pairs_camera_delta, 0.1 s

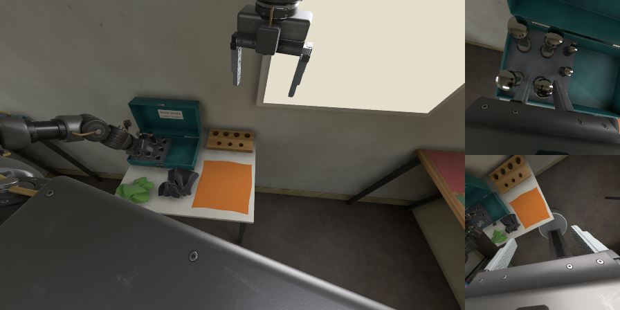R 66 -151 359, 0 57 82, 94 28 -20, 110. L -422 -28 822, 4 18 98, 100 8 -6, 40. Base. Head 20 55. Camera 741, 0 -57 -82

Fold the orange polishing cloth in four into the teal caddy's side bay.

R: position x=+0 y=+0 z=+0 | L: position x=+0 y=-2 z=-6 | base forward=+0 left=+0 turn_left=+0.0 | head pan=+0.2 tilt=-0.1
